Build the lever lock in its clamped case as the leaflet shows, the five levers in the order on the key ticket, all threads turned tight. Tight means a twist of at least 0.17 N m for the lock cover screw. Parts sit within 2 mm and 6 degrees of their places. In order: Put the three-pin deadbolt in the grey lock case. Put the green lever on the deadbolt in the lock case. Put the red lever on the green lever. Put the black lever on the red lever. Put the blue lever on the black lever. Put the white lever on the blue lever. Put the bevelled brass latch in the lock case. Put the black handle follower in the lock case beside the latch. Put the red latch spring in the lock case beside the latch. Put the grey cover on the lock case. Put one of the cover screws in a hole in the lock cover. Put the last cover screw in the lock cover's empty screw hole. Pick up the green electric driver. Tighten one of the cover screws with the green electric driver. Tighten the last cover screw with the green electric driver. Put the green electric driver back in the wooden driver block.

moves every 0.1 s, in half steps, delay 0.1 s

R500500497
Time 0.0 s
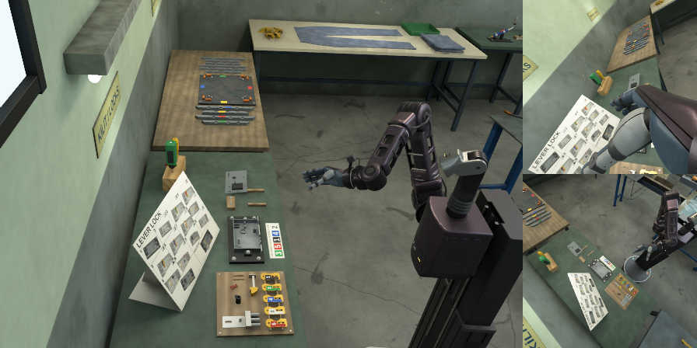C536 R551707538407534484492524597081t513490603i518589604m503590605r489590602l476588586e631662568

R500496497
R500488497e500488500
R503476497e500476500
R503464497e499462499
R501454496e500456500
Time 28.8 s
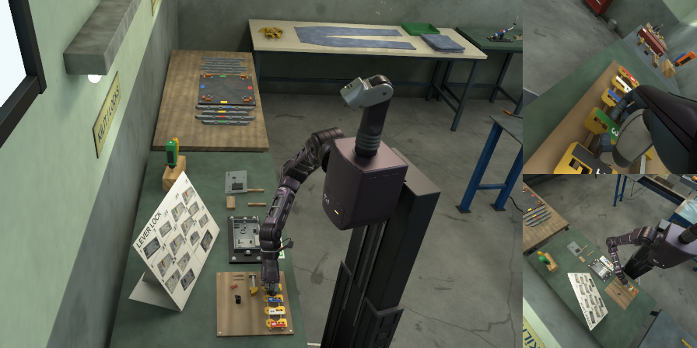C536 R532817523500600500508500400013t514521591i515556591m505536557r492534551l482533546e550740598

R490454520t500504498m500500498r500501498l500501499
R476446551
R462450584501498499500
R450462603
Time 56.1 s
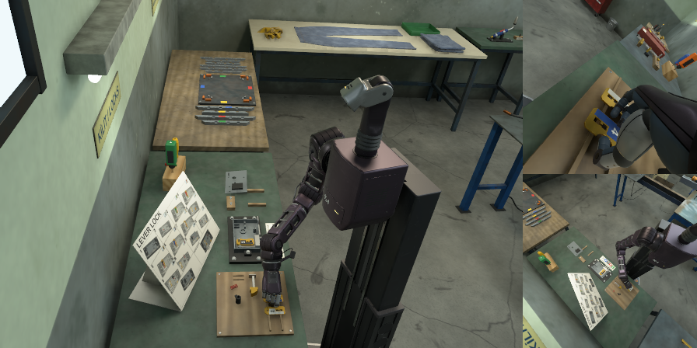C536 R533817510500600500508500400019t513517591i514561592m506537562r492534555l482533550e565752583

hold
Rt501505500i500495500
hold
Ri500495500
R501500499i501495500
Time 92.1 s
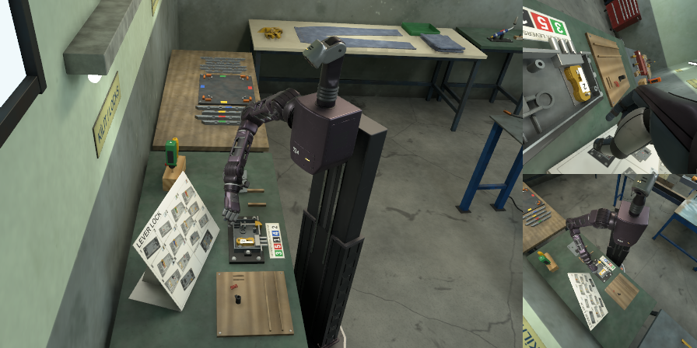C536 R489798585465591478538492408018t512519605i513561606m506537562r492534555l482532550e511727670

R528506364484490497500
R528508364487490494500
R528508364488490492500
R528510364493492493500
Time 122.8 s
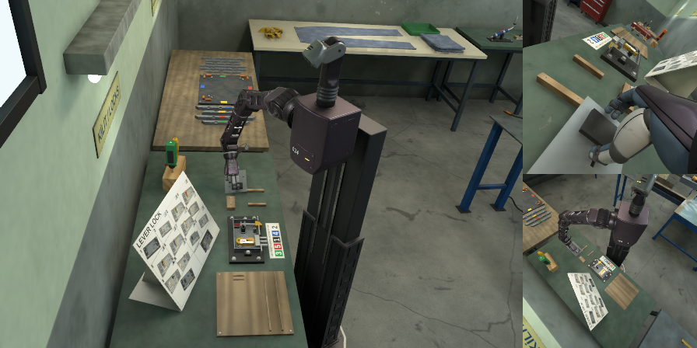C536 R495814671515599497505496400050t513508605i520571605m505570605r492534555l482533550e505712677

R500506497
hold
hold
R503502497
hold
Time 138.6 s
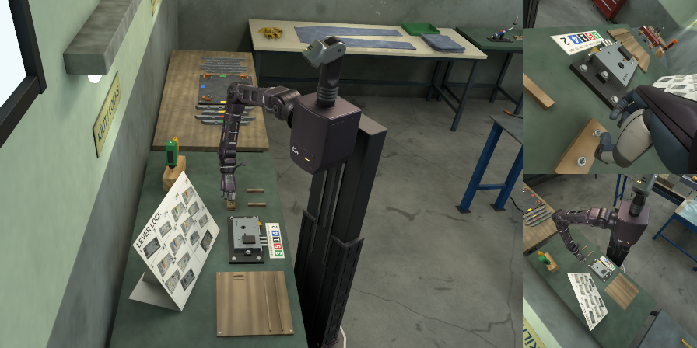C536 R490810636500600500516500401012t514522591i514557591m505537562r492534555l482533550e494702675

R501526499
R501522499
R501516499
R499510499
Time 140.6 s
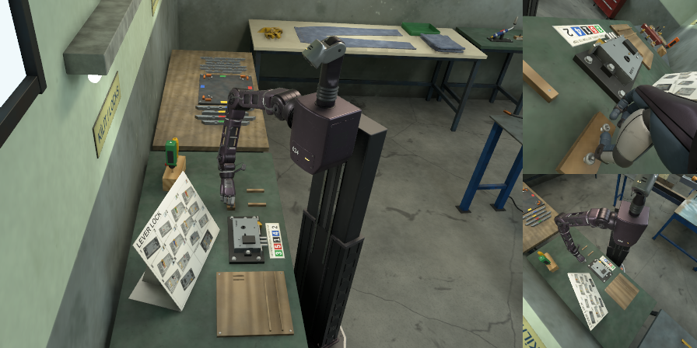C536 R490815636500600500516500401012t514522591i514557591m505537562r492534555l482533550e495708673

hold
hold
Rt501505500i501495500
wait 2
Rt500502500i500495500
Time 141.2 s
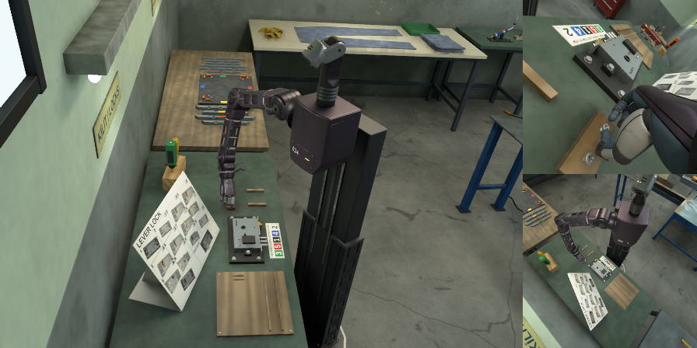C536 R490815636500600500516500401006t515526591i515553591m505537562r492534555l482533550e495708673

Ri500495500
Rt499498500i500495500
Rt500496500i501495500
Ri501495500
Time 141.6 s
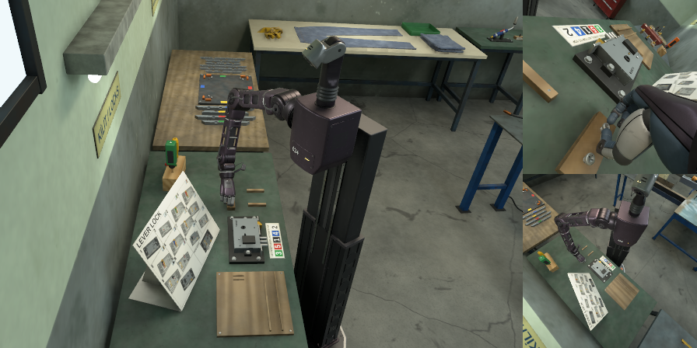C536 R490815636500600500516500401003t514527591i515548592m505537562r492534555l482533550e495708673

Ri501495500
Rt500504499i500499499m500500499l501500499
Rt500506498i500499498m500500497r500500498l501500498
Rt500506498i500499498
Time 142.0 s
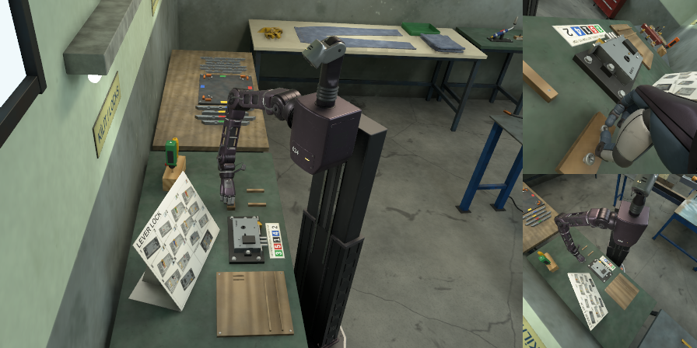C536 R490815636500600500516500401003t515525591i516544592m505537562r492534555l482533550e495708673

Ri500497498m500500497r500500497l500500498
Rm500500497l500500498
Rt501503499r500500498l500500498
Rm500500498r500501498
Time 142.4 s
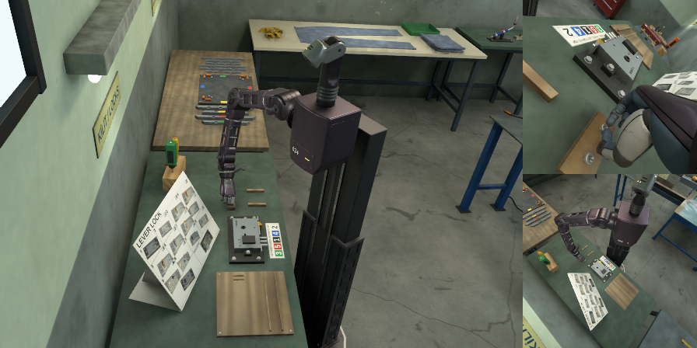C536 R490815636500600500516500401002t514527590i516545591m505537558r492533552l482533547e495708673

hold
Rm500500499l500501499
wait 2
R503482494501498501500
R503462484501496501500
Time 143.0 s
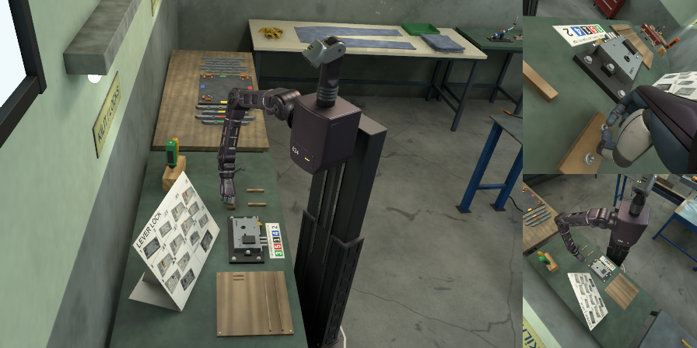C536 R490815636500600500516500401002t515527590i516545591m505537556r492534550l482534546e495708673

R510444456501490499500
R514442424501484499500
R517450403500480500500
R517462397500478500500
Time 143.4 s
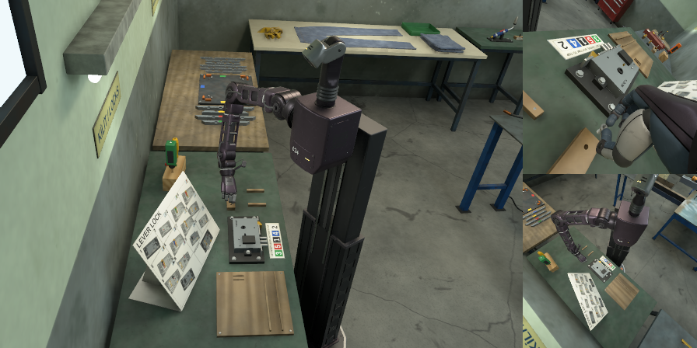C536 R492806627500600501523501403002t515527590i516544591m505537556r492534550l482534546e490701672

R519474396499478499500t500504499m500500499r500501499l500500499e458510460
R516482393500478500500e450516447
R518490390500478500500e447526433
R519496380500476500500e448536423
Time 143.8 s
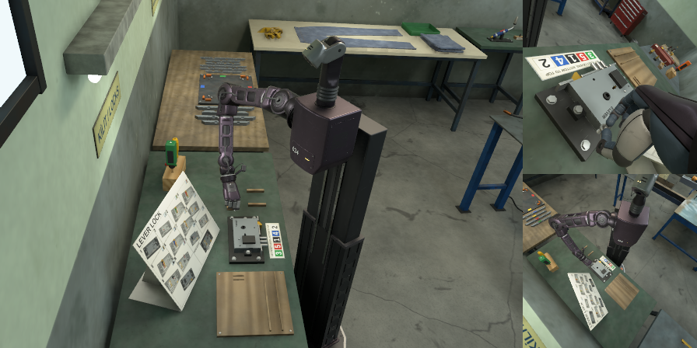C536 R495801608500600500537500407001t515527591i516544591m506537555r492535550l482534545e481703663

R523502376501474499500
R524508374500472500500
R525514380500474500500
R521516393500478500500
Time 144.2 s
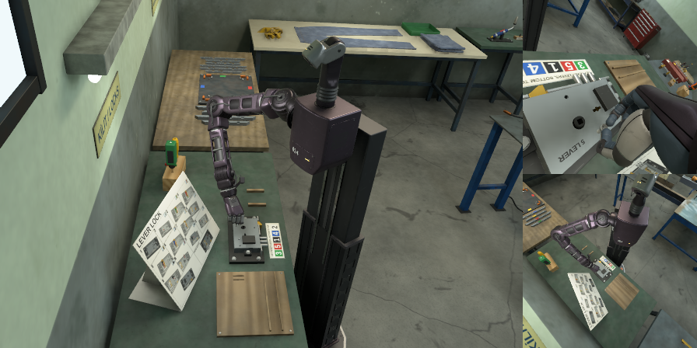C536 R498802587500600500551500414001t515527591i516544591m506537555r492535549l482534545e475710651

R518514408500482500500e481536416
R512510433500486500500e485520433
R509508454500490500500
R506504478
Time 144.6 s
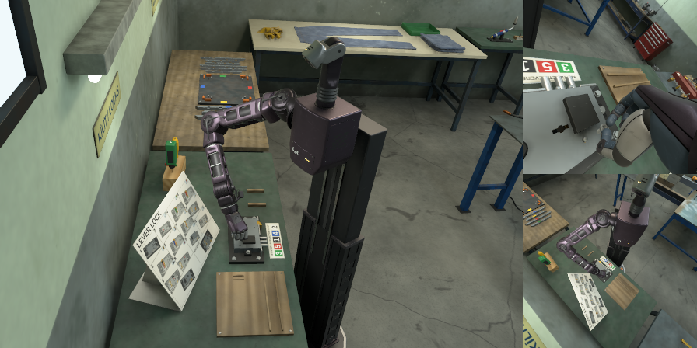C536 R501805569500600501562500422001t515527591i516545591m506537555r492535549l482534545e471719633

R504502493499498501500
hold
hold
R500502497512500492500
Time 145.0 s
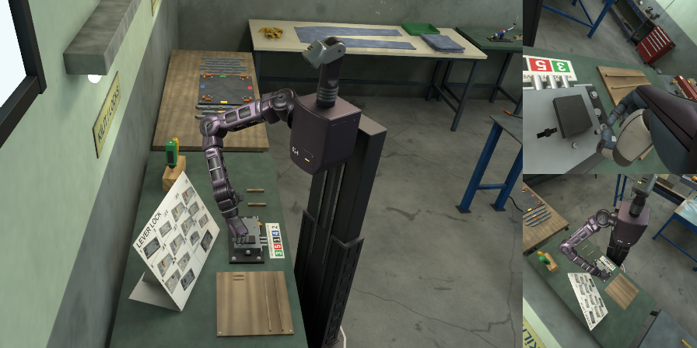C536 R502805567500600500564500423001t515527591i516545591m506537555r492535549l482534545e471719632

R498506496522500485500
R497506495521500486500
R501504496
R503502497
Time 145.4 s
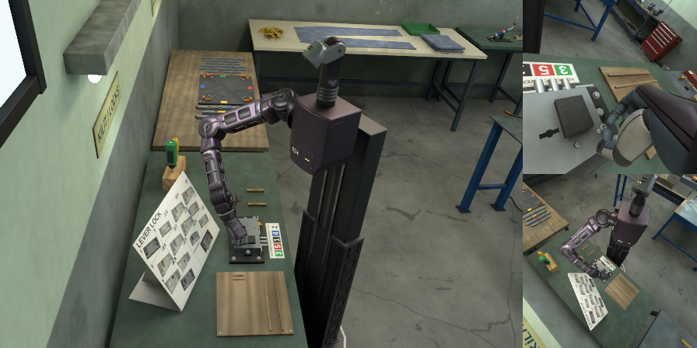C536 R501806567507599510564503423001t515527591i516545591m506537555r492535549l482534545e470719628

R503502500
R501502499
R501502499
hold
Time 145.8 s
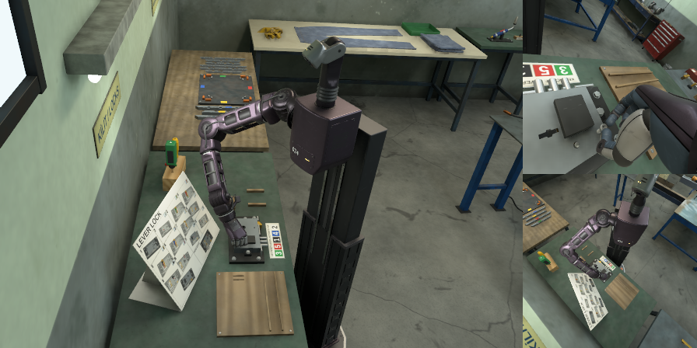C536 R502807567507599511564504423001t515527591i516544591m506537555r492535549l482534545e470720627

hold
Rt499504498i500497499
hold
hold
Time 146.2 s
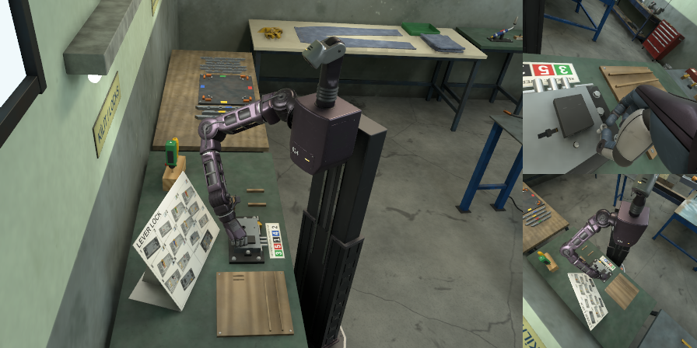C536 R501807567507599511564504423001t514527591i516545591m506537555r492535549l482534545e471720627

R501502499
R501506499
R501508499
R501508499
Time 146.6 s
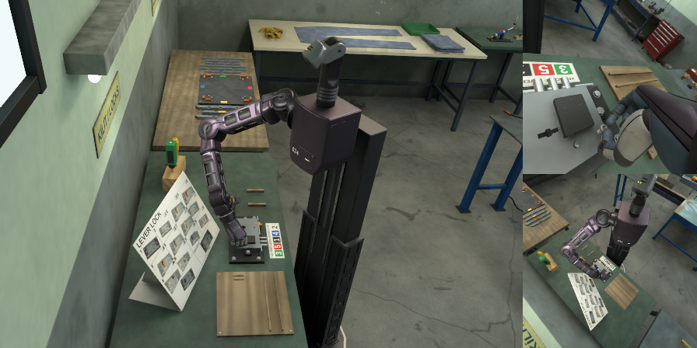C536 R501807567507599511564504423001t513527591i516545592m506537555r492535549l482534545e471720627

R503496500
R503496500
Rt502504499
Rt501503500i500498499
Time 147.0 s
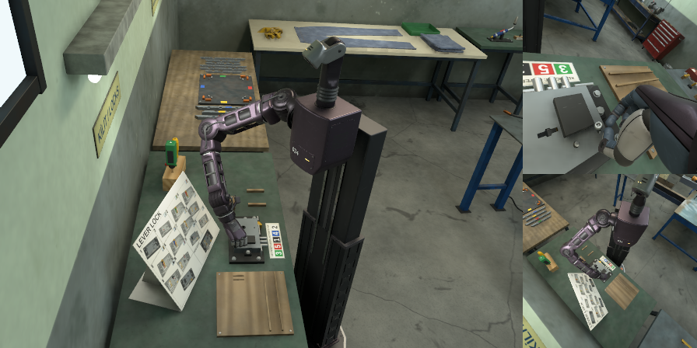C536 R501807567507599511564504423000t514530589i516542591m506537555r492535549l482534545e471720627

hold
hold
R503480500i500498499
R502464507497500503500t501499500i500501500m500500502r500499501l501500501
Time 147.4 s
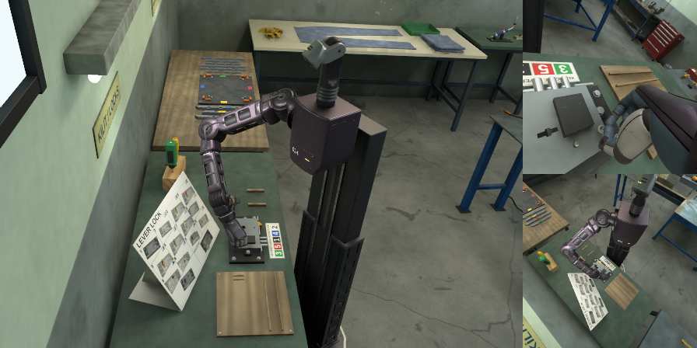C536 R501807567507599511564504423000t514532589i516542590m506537555r492535549l482534545e471720627

R496462537487494515500t500495501i499509501m500501503r500499504l500500501
R497474572476488527500t500491501i498514501m500500503l500499505
R494484605472482540500t499491502i498513501l500499504
R495488622477480544500t500494501m500500502r500500502
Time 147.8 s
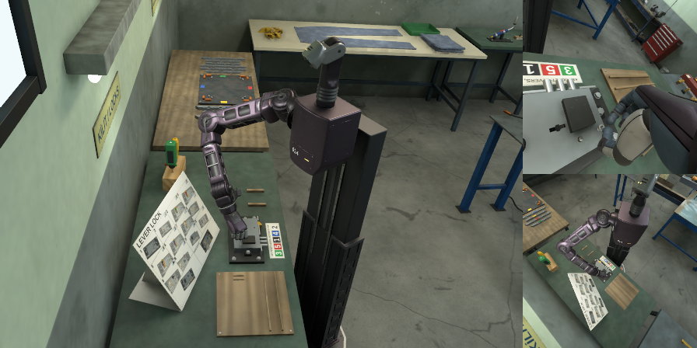C536 R500802572499600504566504425003t514528590i515549591m506537558r492534553l482534547e471715636

R491490629490478544500t500498500m500500504l500500501
R488490629502480540500r500500502
R486494630513480530500
R483500630521482516500e524440554
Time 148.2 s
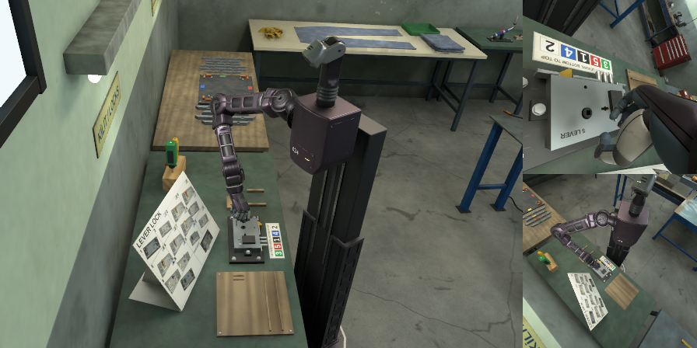C536 R498799597472596493573516433012t514522591i514557592m506537562r492534555l482533550e480707659

R480506630527482500500e509440532
R478512626529484486500e505458518
R480518612523486475500e505474512
R482524594513488471500e509494511
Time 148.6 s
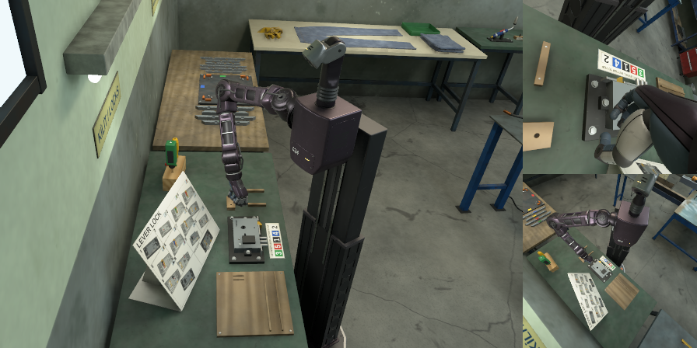C536 R494800622469595503579528446012t514522591i514557592m506537562r492534556l482533550e483697667

R484526580503488470500e506510503
R487530574496488469500
R488530562490490469500
R490524544490494475500
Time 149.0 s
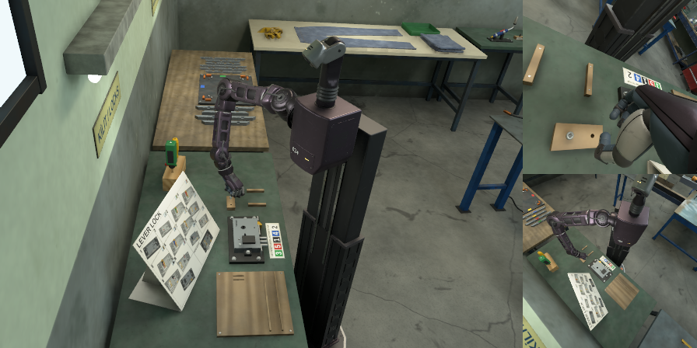C536 R492805639487599506588514454012t514522591i514557592m506537562r492534556l482533550e485697668

R493516529493496483500
R498508514497498492500
hold
hold
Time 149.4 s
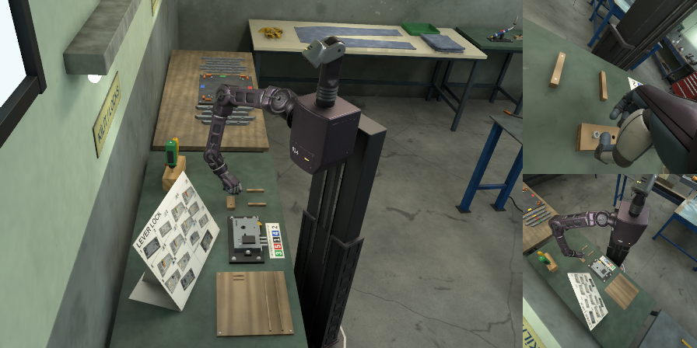C536 R490809646500600500590500456012t514522591i514557592m506537562r492534556l482533550e484702666

hold
R500510497
R498522496501498501500
R500528494
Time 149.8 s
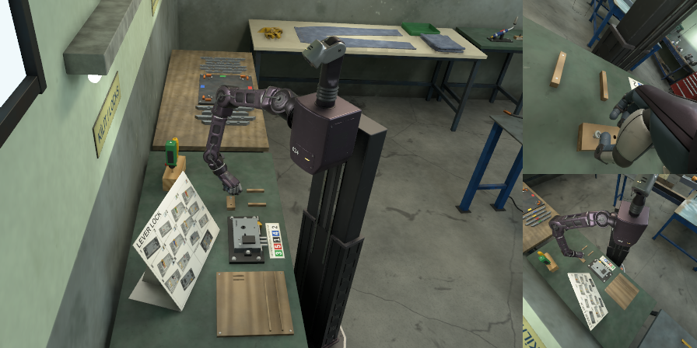C536 R490811646500600500590500456012t514522591i514557592m506537562r492534556l482533550e484704665

R500526494
R500520497
R500514500
R501506499
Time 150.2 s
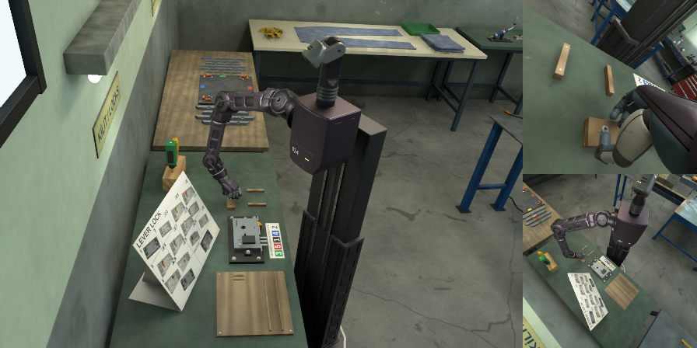C536 R490815646500600500590500457012t514522591i514557592m506537562r492534556l482533550e483707663

hold
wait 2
Rt500505500i500495500
hold
Ri500495500
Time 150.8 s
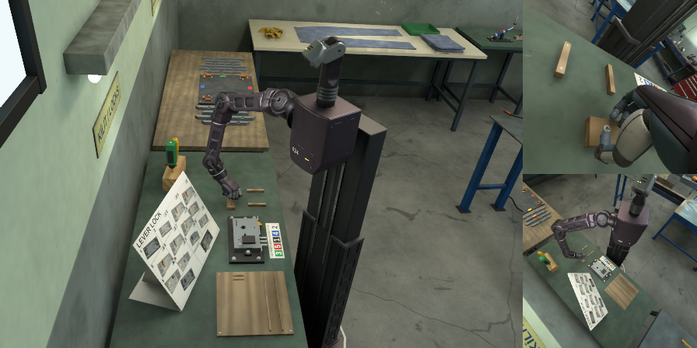C536 R490815646500600500590500457009t514524591i514555592m506537562r492534556l482533550e483708663

Ri501495500
Ri500495500
Rt500501500i501495500
Rt500502500i500495500
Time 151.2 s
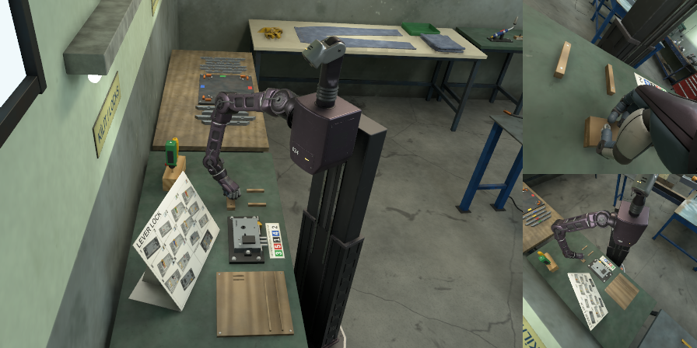C536 R490815646500600500590500457003t514527591i515550592m506537562r492534556l482533550e483708663

Rt500503500i501495500
Rt500501499i500498499
Rt501503497i501497497m500500498r500500498l501500499
Rm500500497l501500498
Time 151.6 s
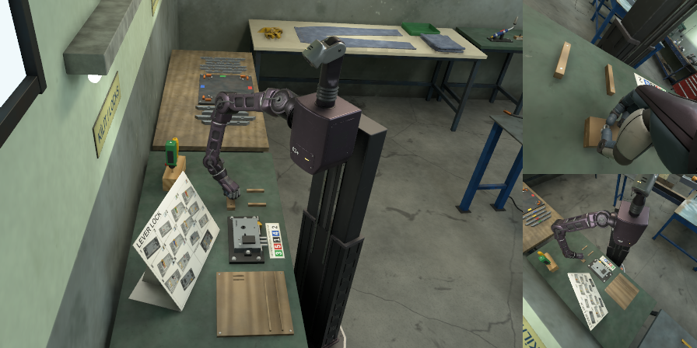C536 R490815646500600500590500457001t514528591i516546593m506537562r492534556l482533550e483708663

Rt501505498i501496498r500500497
Rm500500497l500500498
hold
Rt500504499m500500497r500500498l500500498
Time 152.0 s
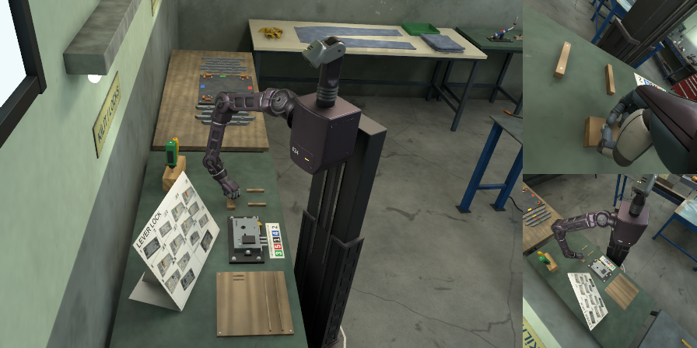C536 R490815646500600500590500457001t515528590i516546592m506537559r492534553l482533547e483708663

hold
hold
R503482494r499501498l500501499
R506462487
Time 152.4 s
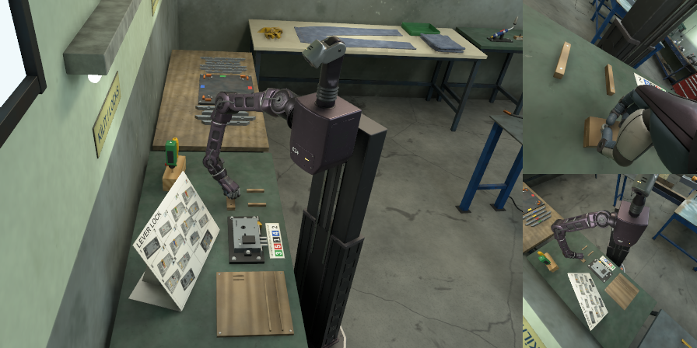C536 R490815646500600500590500457001t514528590i516546592m506537556r492534551l482533546e483708663

R518442462
R535436434
R547444405
R555458391t501503499i500497499
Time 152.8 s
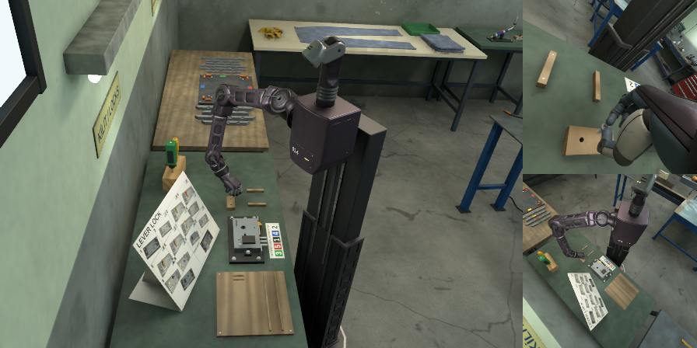C536 R493806640500600501590501457001t514528591i516546592m506537556r491535550l482534545e484701666

R558476385m500500501r500500501l500500501
R559490381
R559502384
R558510385499502499500e462548426
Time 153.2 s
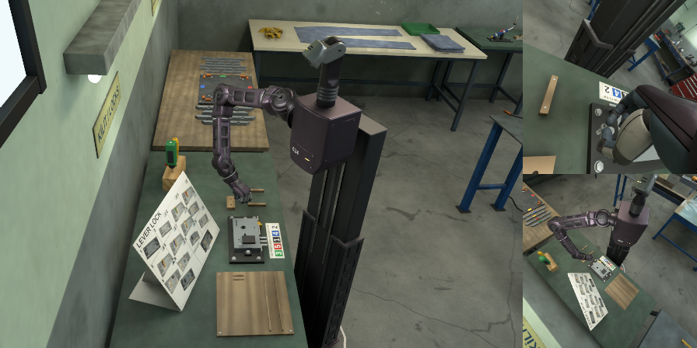C536 R505801616499600501590501457000t515528591i515546592m506537557r491535550l482534546e479704659

R553514397
R545516411
R535512434
R527510455
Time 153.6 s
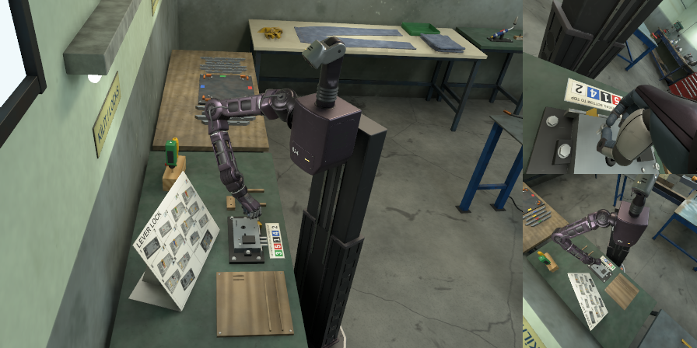C536 R513803599500600500590500457000t515528591i515546592m506537557r491535551l482534546e474711648

R514506475
R507502490
hold
hold
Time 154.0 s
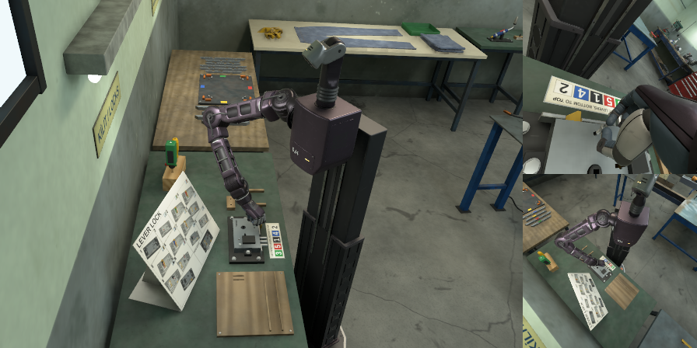C536 R516805593500600500590500457000t515528591i515546592m506537557r491535551l482534546e473715643

R499500499502500491500
R497500497503500481500
R496500496504500477500
R497500495504500477500
